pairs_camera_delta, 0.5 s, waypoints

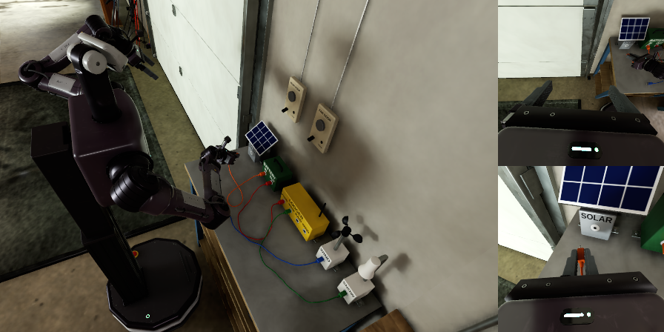R -68 -57 1444, 50 -4 86, 75 52 -41, 13. L -441 -442 1306, 53 38 76, 34 72 -60, 110. Base. Camera 1909, 7 -68 -73

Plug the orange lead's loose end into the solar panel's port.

R: position x=+27 y=-4 z=+12 rotation rx=-1.4 ry=+12.8 rz=+13.4 grip=-13 | L: position x=+0 y=+0 z=+0 | base forward=+0 left=+0 turn_left=+0.0
